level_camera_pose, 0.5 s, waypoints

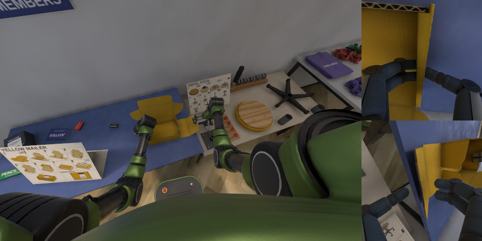R 116 856 456, -68 71 -17, -70 -70 -12, 42, tips 0 -30 130, 12 29 131, -12 29 130. L -252 862 380, 0 98 21, -98 5 -21, 4, tips 0 10 126, 12 -11 129, -12 -11 129. Base. Camera 903, 0 87 49, 100 0 0
R529714364432571483430430488042t500500500i500500500m500500500 L437715345500598521402505479004t500500500i500500500m500500500 B500500500

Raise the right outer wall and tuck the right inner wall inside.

R518712361430569485432428485050t500496502i500504502m500504502 L437716345500598521402505479000t500492496i500507497m500507497
